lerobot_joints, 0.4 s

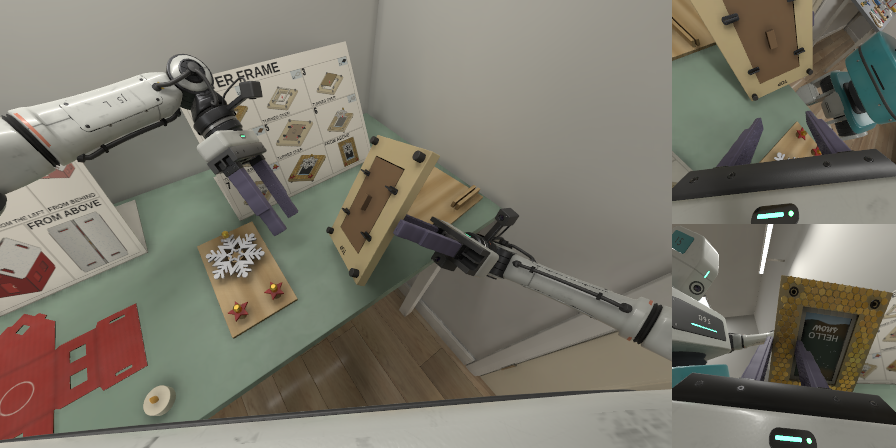R joints 26 53 -59 90 7 74 -101, 386 -115 972, 3 86 51, 88 22 -42, 41. L joints 84 28 -87 66 -50 94 -50, 449 70 922, -51 -49 -71, -85 14 51, 80. Torso joints 322. Base. Head -4 52. Camera 145 -5 1284, 62 -4 -79, -7 -100 0
{"right_j1.pos": 25.6, "right_j2.pos": 52.8, "right_j3.pos": -58.9, "right_j4.pos": 90.2, "right_j5.pos": 7.3, "right_j6.pos": 74.3, "right_j7.pos": -100.5, "right_grip.pos": 32, "left_j1.pos": 84.2, "left_j2.pos": 27.8, "left_j3.pos": -87.4, "left_j4.pos": 66.3, "left_j5.pos": -50.3, "left_j6.pos": 93.7, "left_j7.pos": -50.4, "left_grip.pos": 63, "t1.pos": 322.3, "forward.pos": 0.0, "left.pos": 0.0, "turn_left.pos": 0.0, "pan.pos": -3.8, "tilt.pos": 51.9}

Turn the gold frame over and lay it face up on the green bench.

{"right_j1.pos": 40.4, "right_j2.pos": 46.6, "right_j3.pos": -61.9, "right_j4.pos": 76.8, "right_j5.pos": -8.9, "right_j6.pos": 90.8, "right_j7.pos": -102.2, "right_grip.pos": 23, "left_j1.pos": 90.1, "left_j2.pos": 31.6, "left_j3.pos": -91.1, "left_j4.pos": 78.6, "left_j5.pos": -66.5, "left_j6.pos": 95.2, "left_j7.pos": -72.1, "left_grip.pos": 63, "t1.pos": 322.3, "forward.pos": -0.1, "left.pos": 0.1, "turn_left.pos": 0.0, "pan.pos": -4.0, "tilt.pos": 51.9}
